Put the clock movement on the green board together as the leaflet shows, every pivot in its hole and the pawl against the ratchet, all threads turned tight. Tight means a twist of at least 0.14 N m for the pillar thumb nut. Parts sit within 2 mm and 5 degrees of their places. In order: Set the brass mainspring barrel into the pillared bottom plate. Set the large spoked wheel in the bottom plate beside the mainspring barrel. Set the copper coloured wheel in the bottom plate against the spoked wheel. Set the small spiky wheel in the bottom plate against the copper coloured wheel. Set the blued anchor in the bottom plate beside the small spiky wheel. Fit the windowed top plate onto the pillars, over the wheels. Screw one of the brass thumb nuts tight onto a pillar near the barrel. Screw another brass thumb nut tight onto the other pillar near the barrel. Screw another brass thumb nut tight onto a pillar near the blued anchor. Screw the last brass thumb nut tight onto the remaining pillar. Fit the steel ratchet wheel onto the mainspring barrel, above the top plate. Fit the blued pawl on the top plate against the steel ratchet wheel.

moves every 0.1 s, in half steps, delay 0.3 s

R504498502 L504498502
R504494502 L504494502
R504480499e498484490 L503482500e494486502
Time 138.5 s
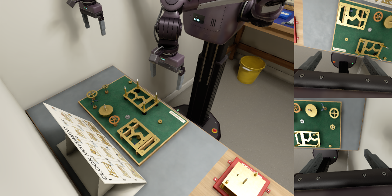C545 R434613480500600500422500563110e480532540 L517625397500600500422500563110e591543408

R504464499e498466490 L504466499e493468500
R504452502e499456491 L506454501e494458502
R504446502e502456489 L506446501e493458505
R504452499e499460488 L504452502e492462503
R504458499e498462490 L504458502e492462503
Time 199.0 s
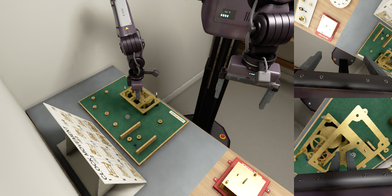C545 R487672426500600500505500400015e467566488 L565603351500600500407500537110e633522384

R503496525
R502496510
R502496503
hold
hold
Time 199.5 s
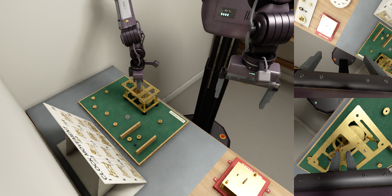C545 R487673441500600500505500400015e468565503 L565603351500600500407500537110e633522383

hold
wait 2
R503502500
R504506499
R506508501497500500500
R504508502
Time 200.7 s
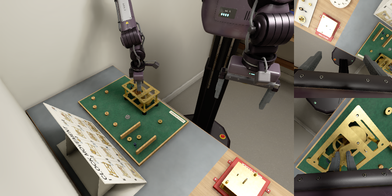C545 R487675442500600499505499400015e468566502 L565603351500600500407500537110e633522383

R504506502
R504508502
R503506500
R503502500
R503496500
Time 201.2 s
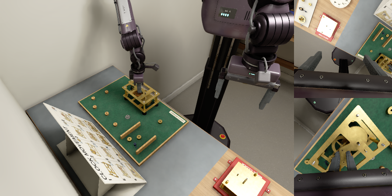C545 R487679442500600499505499400015e468566501 L565603351500600500407500537110e633522383

hold
hold
hold
hold
hold
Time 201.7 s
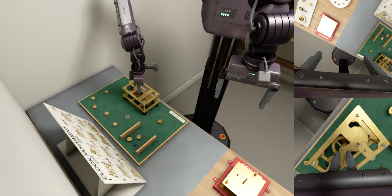C545 R487679442500600499505499400015e468566500 L565603351500600500407500537110e633522383

R503498500500500500511
hold
hold
hold
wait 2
R502486503
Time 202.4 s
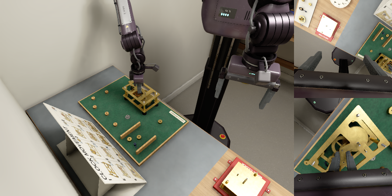C545 R487679442500600499505499400015e468566500 L565603351500600500407500537110e633522383

R504462502
R515448487500482500500
R531446461501450502500
R547458438501430502500
R558480418502424499500
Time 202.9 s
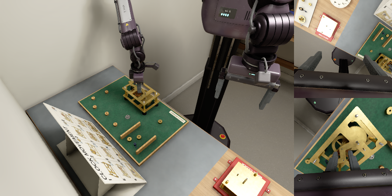C545 R487677442500600499505499400026e468566502 L565603351500600500407500537110e633522383

R563498412502422499500e500494371
R566506413500422500500
R562518418498424501500
R559540427500424500500
R547558441500424500500
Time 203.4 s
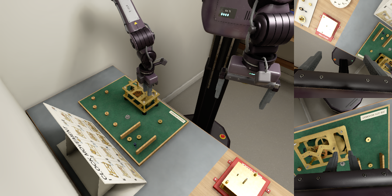C545 R500668424501600500563500422026e467565481 L565603351500600500407500537110e633522383

R531572461498424501500
R516570481497424500500e528522449
R505556494497424500500
R502534499498442501500
R502514503500474500500
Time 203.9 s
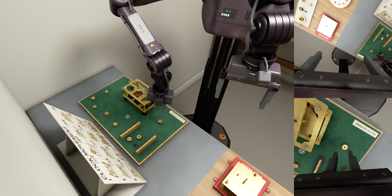C545 R513681405500600501599500485026e475570453 L566603351500600500407500537110e633521383

R502500503500494500500
hold
hold
hold
hold
